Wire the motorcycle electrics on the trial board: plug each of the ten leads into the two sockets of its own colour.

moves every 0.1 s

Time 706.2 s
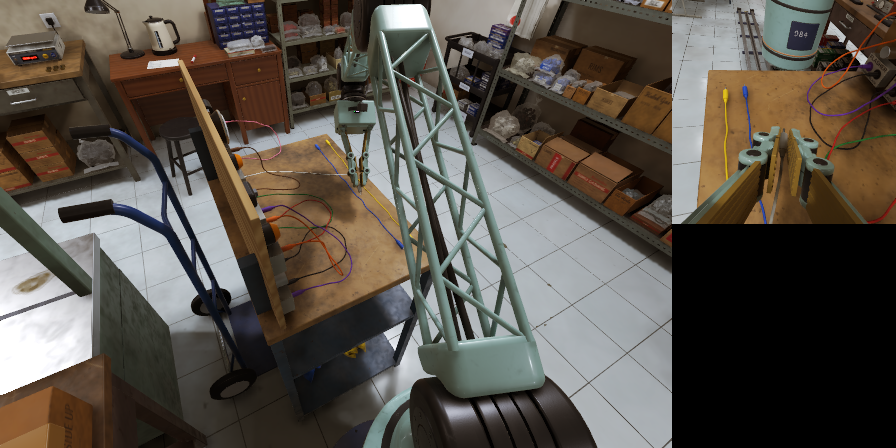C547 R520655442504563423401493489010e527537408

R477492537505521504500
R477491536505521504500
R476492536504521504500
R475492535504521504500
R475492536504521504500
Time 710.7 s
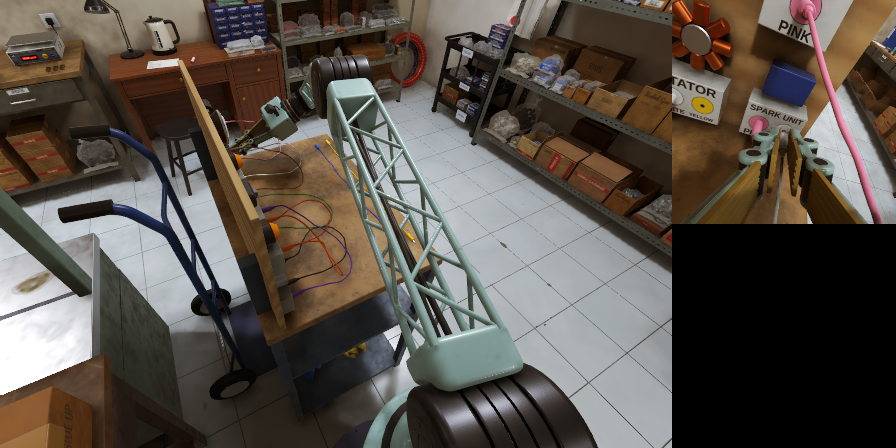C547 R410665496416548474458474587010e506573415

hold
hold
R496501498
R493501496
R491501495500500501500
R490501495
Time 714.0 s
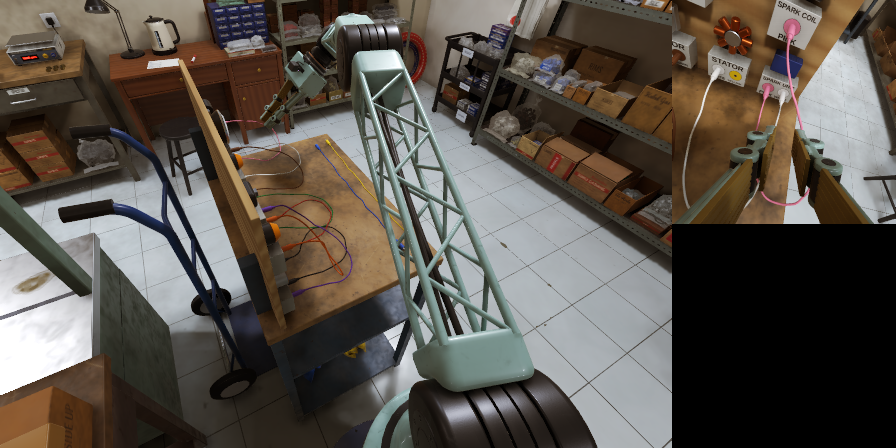C547 R442643512430569480452475584024e519558414

R550482509506493487500
R551489501505489487500
R552497490504486487500
R550503480504485488500
R547506471504484489500
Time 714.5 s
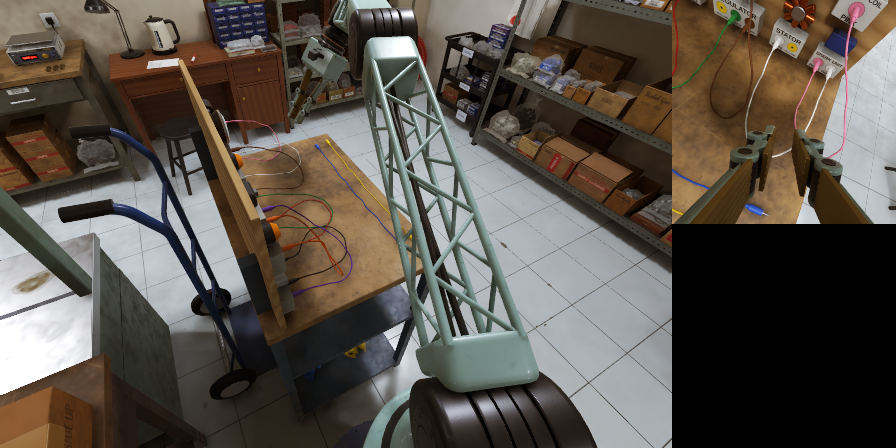C547 R471638509452584477431479569024e525552413

R546508467503483490500
R545510466502483490500
R544511465501482491500
R543510465500482493500
R543511465499482495500
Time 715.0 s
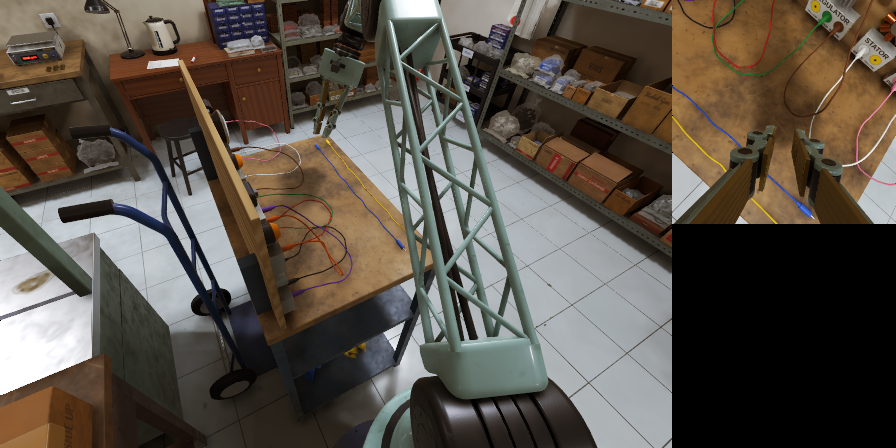C547 R491643494467590470414485548024e530532406

R543511464497482496500
R542511464495481496500
R542512464493481496500
R542511464492481496500
R542512464491481497500
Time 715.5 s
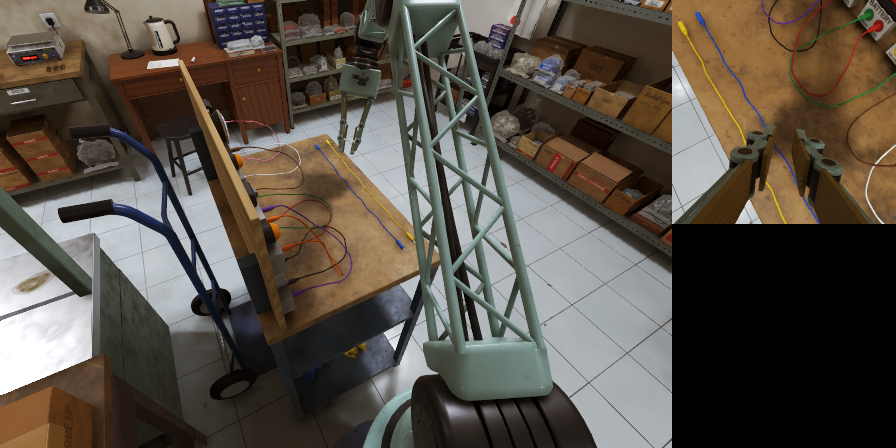C547 R513648476482589457403490520024e535526404

R540512462490481497500
R540513462489482496500
R539512462488483495500
R539513461488483495500
R538514460489483495500
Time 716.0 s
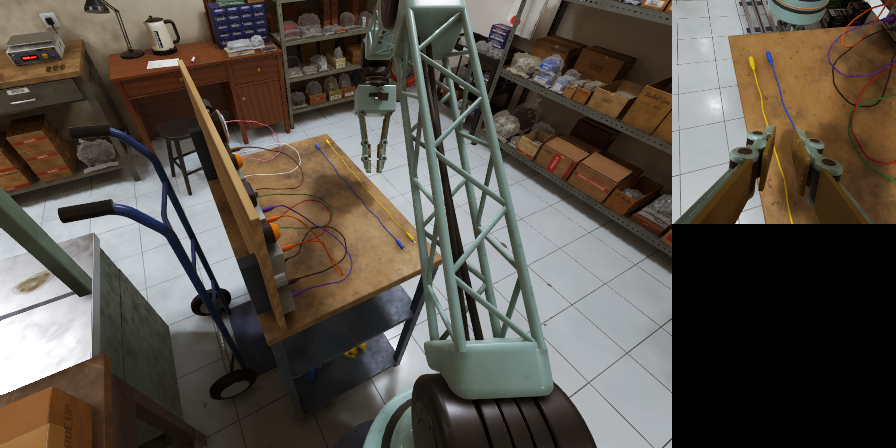C547 R536655454503579439401495489024e538527404

R535513458490484495500
R532512458491486494500
R525510462493489495500
R519508467495492496500
R512506475
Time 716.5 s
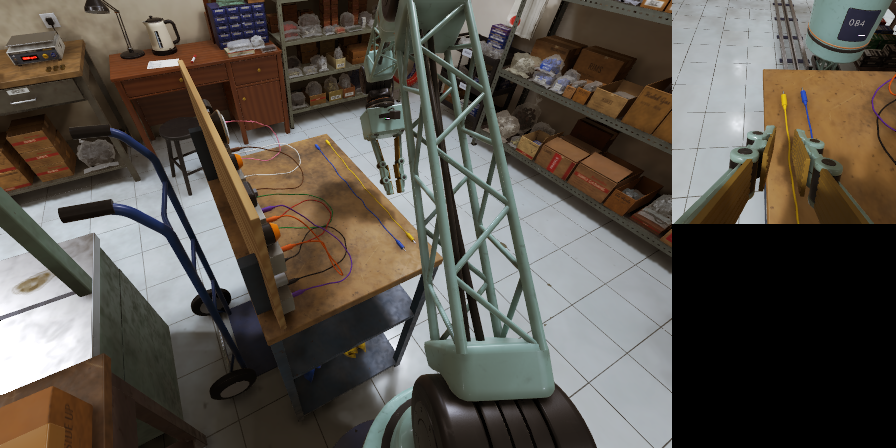C547 R549660437519572433404499472024e537524403

R507505482498498499500
R503502490
hold
hold
hold
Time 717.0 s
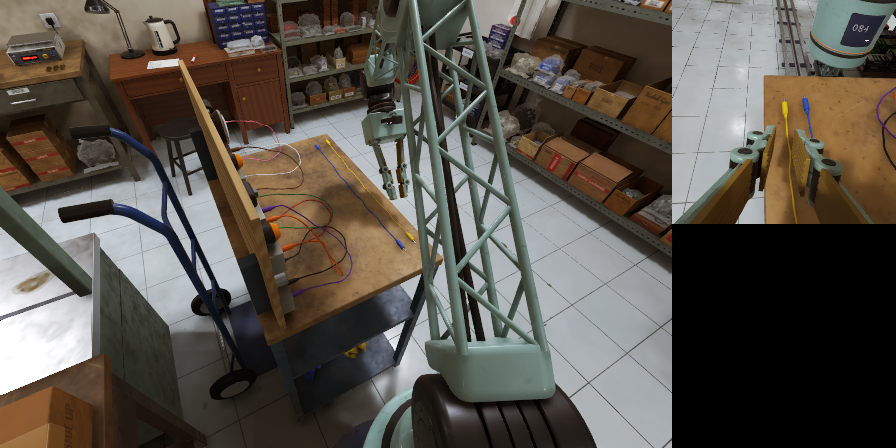C547 R551661432520571432404500471024e538522402

R503505490496497498500
R505508479492495497500
R506513472489493496500
R507514471488491495500
R507518469487491494500
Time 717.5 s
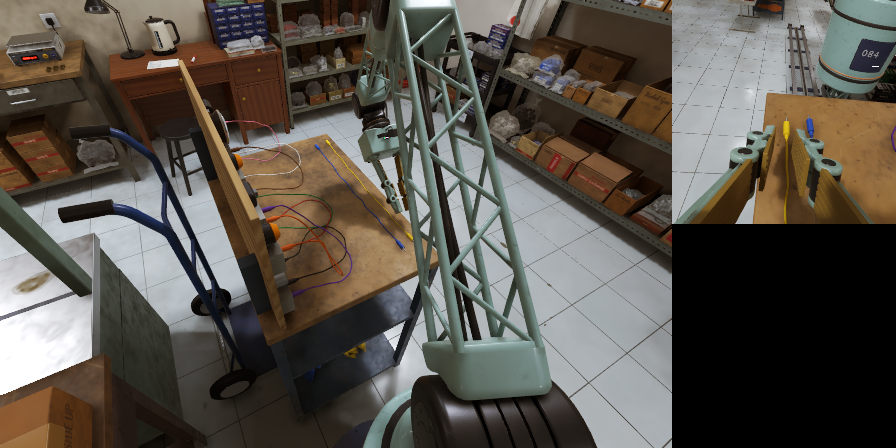C547 R554665422530560426407500462024e534528405

R507520467488492494500
R509522469492495496500
R508521474
R506518483
R503514491
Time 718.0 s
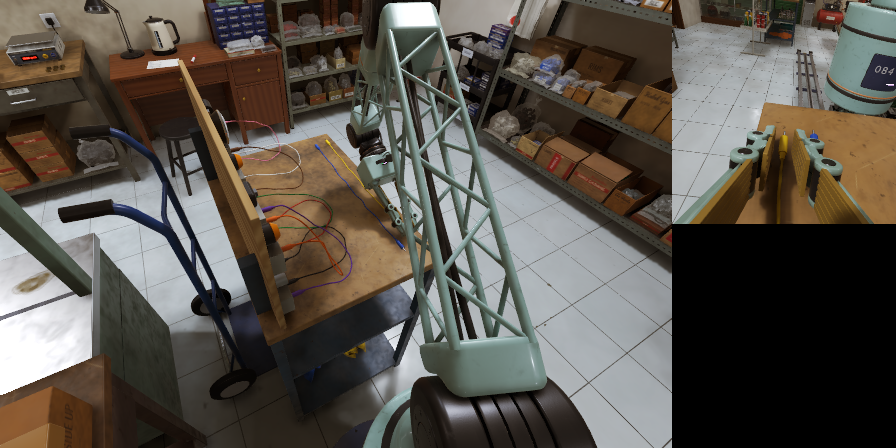C547 R558676408539549422411500455024e531536408

R501508497
hold
hold
R500501500500500500490
R500501500500500500490
R500501500501500500490
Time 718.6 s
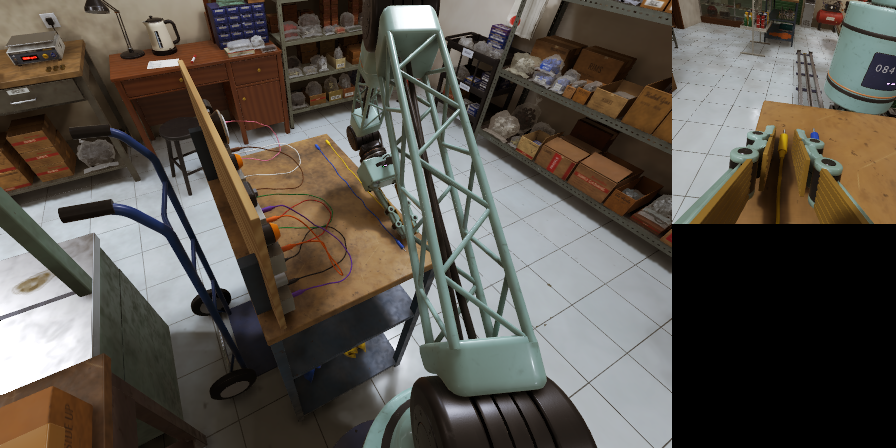C547 R558677407539549422411500455024e531538409

hold
R500501500500500500485
hold
hold
hold
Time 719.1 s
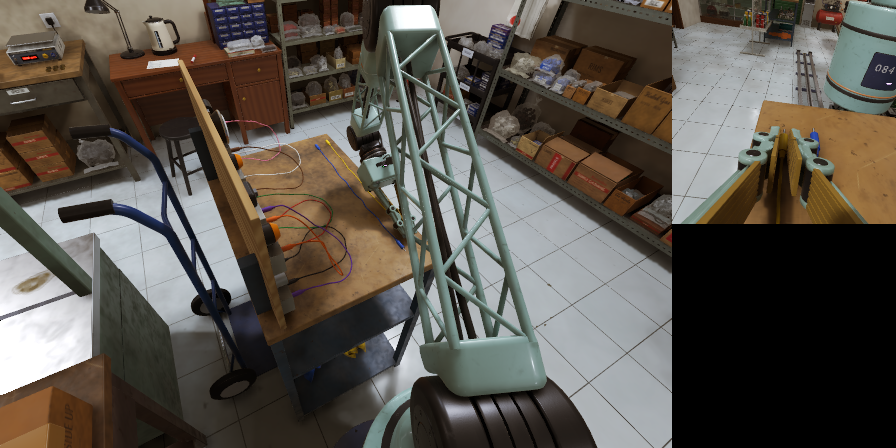C547 R558678407539549422411500455010e531538409

hold
hold
R500489501501500500500
R498475503502501501500
R491461508504505502500
R484457514505510502500
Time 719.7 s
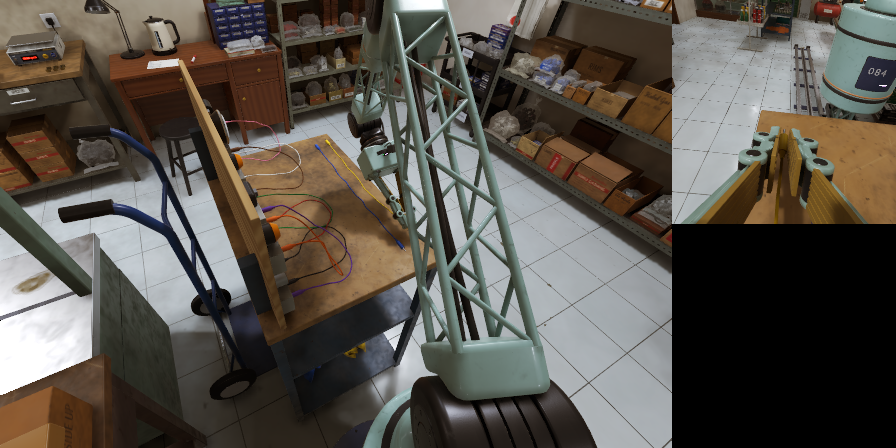C547 R556667409535553423409501459010e531529405

R475461523506515502500
R467469529506517503500
R463477532506518503500
R461483533506519502500
R461486533506520502500
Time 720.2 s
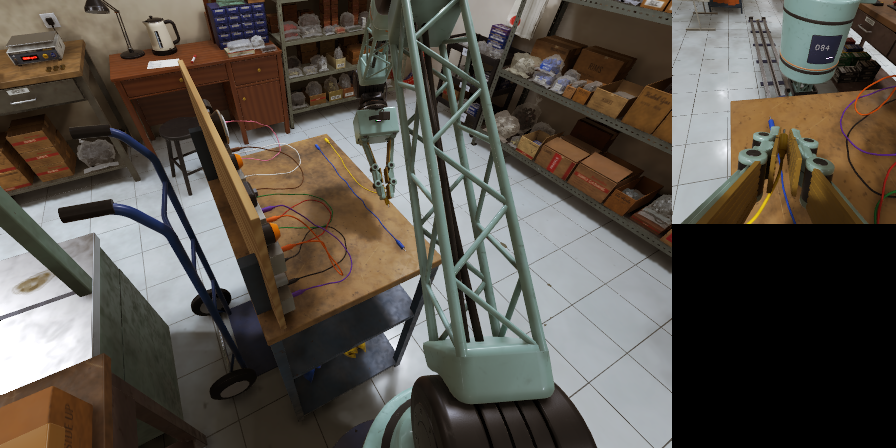C547 R538653425512564424401502486010e534521401

R461488533506520502500
R462489532506520502500
R462491532505520501500
R461492532504521501500
R460493532502521501500
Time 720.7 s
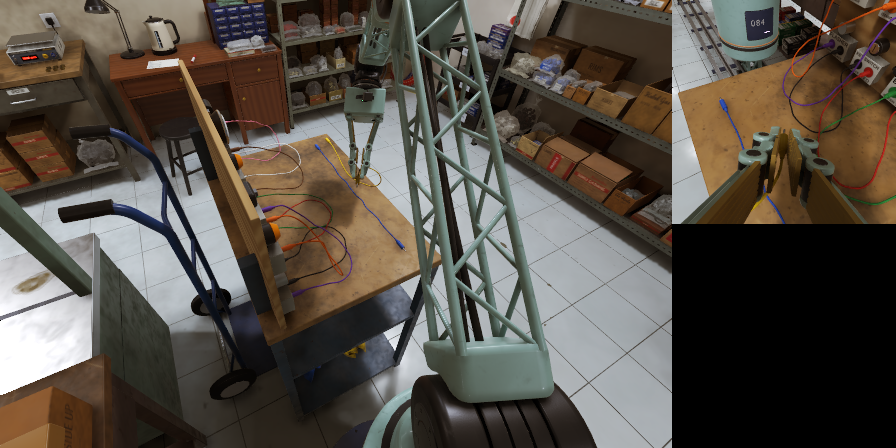C547 R518647441488570430402502519010e535522402

R461495532501521502500
R460498532500521502500
R458504526499521503500
R455510517498521503500
R454514502497521504500
